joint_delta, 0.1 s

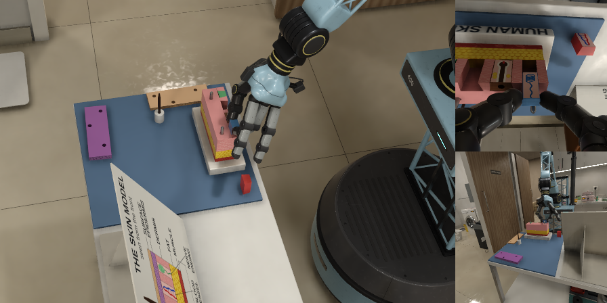R joints 17 13 23 126 -12 13 -76, 676 56 966, 47 8 -88, -4 100 7, 18, tips 0 -22 176, 30 100 175, 0 19 178, -30 100 175. Torso joints 408. Camera 1026 1064 2237, -19 -58 -79, -97 22 7

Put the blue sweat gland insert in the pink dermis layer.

R498501498500499499501485t500503498i500500500m500494498r500500500
